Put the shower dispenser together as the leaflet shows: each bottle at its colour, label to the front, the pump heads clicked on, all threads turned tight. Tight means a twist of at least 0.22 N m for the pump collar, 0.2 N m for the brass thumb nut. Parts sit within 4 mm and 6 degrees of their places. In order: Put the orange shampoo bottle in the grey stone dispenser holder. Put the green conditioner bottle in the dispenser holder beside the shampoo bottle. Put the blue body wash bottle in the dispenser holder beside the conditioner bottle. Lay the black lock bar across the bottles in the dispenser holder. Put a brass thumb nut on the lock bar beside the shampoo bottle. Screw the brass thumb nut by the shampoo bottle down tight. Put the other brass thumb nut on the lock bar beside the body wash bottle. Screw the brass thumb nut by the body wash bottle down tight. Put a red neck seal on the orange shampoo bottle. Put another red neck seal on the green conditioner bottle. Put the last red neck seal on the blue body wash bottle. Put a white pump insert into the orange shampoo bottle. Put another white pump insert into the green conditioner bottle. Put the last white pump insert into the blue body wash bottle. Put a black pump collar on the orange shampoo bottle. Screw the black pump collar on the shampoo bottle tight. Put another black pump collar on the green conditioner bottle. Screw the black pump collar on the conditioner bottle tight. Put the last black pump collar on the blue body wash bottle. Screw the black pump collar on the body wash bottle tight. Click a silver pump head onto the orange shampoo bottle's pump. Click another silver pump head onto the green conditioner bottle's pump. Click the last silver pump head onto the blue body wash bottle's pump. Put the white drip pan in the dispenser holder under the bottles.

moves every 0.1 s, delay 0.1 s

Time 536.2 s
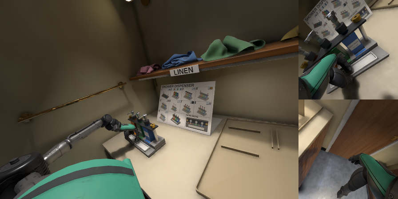C516 R592587208500600500592500540096t515488623i521606624m504606625r487607622l472604602e554583127 L446595397500600500423500436027t515474624i524432625m506432625r490459559l478460554e400543305 E567509

L501452467499492500500t500517500i500484500m500484500r500500504l500500503
L501456466499492500500r500500504l500500502e490487469
L501461468499492500500r500500502e492523478
L501466471500493500500r500500502e497553491
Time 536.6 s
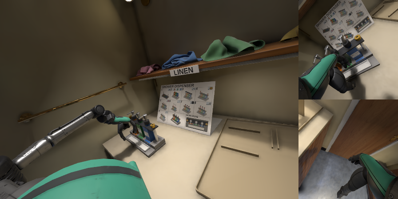C516 R592587208500600500592500540096t515488623i521606624m504606625r487607622l472604602e554583127 L447578386500600500429500429058t514489624i524417625m506417625r490459564l478460558e396540293 E567509

L500469475500492500500r500500502l501500501e502557499
L501469474499491500500e505539503
L507463468499490500500e505523505
L516458463499489501500l500501501e508519515
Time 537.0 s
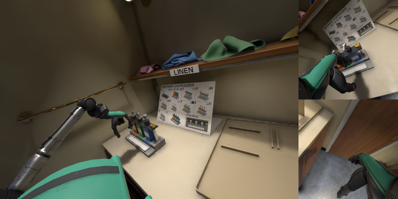C516 R592587208500600500592500540096t515488623i521606624m504606625r487607622l472604602e554583127 L448565375500600500438500421060t514491624i524416625m506416625r490460566l479460559e397558293 E567509

L527460466499488501500e510509525
L538468475499489500500e510494530
L551482489499490500500e508476530
L558494499499490500500
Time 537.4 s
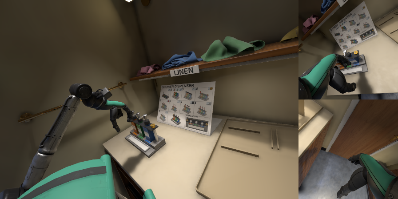C516 R592587208500600500592500540096t515488623i521606624m504606625r487607622l472604602e554583127 L463550363500600500453500412060t514491624i524416625m506416625r490460566l479461560e400556303 E567509

L556505505499492500500
L547511506499494500500
L529514503500496499500
L512514500
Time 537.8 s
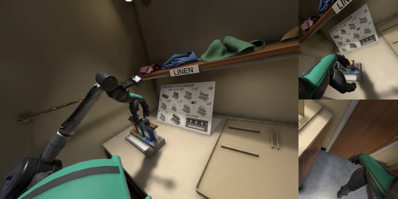C516 R592587208500600500592500540096t515488623i521606624m504606625r487607622l472604602e554583127 L481553365499600499461499408060t514491624i524416625m506416625r490460566l479461560e405548313 E567509

L501508499500499499500
L499503499
hold
hold
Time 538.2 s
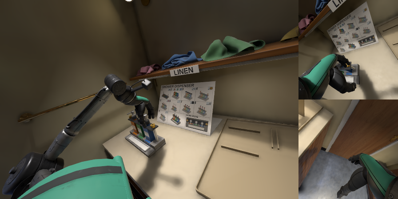C516 R592587208500600500592500540096t515488623i521606624m504606625r487607622l472604602e554583127 L482556365500600499462499407060t514491624i524416625m506416625r490460566l479461560e405549312 E567509

hold
hold
hold
hold
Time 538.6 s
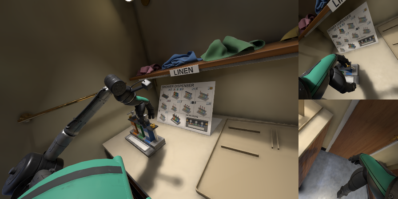C516 R592587208500600500592500540096t515488623i521606624m504606625r487607622l472604602e554583127 L482556365500600499462499407060t514491624i524416625m506416625r490460566l479461560e405549312 E567509

hold
hold
hold
hold
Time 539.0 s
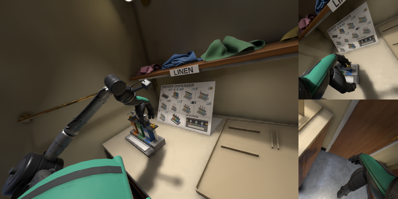C516 R592587208500600500592500540096t515488623i521606624m504606625r487607622l472604602e554583127 L482556365500600499462499407060t514491624i524416625m506416625r490460566l479461560e405549312 E567509

done
